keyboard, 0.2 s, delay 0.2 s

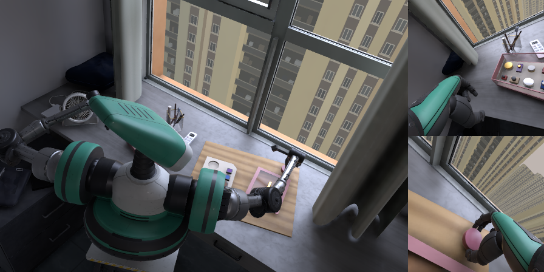R 568 1217 1161, 0 100 1, 43 -1 90, 50, tips 15 14 125, 23 78 125, 6 79 125, -10 40 66, -21 39 60. L -285 1016 1146, 1 100 0, -1 0 -100, 23, tips 15 -21 124, 15 -73 126, 7 -44 74, -10 -40 66, -22 -39 60. Base. Camera 2046, 8 67 74, 99 -13 0

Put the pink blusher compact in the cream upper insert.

R> x18 thumb 0 -1 0 index 0 2 0 middle 0 2 0
